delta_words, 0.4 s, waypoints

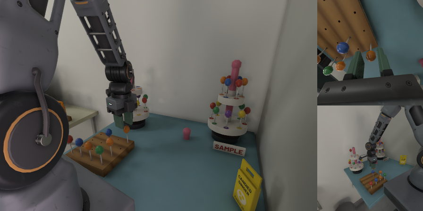R -130 273 538, 0 100 0, 63 0 78, 31. Base. Camera 385, 0 36 93, 100 1 0

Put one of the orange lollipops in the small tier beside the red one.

R down 22 B500500500
